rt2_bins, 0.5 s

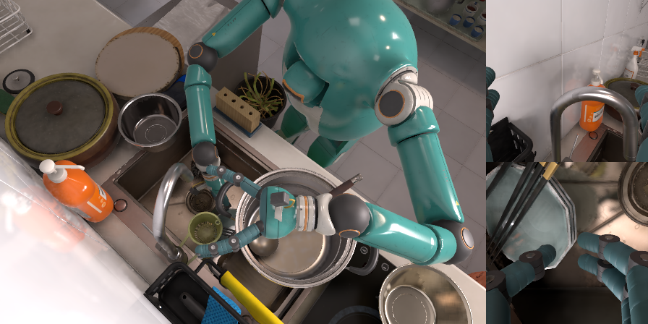R 472 110 128, -2 39 -92, -2 -92 -38, 20, tips 0 -19 146, 12 18 147, -12 18 147. L 577 260 651, 82 -57 -7, -57 -82 -3, 126, tips 0 75 145, 12 -74 147, -12 -74 147. Base. Camera 640 433 1228, -25 -34 -91, -85 52 4

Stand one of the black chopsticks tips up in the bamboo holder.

0 134 133 111 127 121 135 215 128 128 128 128 128 128 128 128 128 128 128 128 128 128 128 0 128 128 128 128 128 128 128 128 128 128 128 128
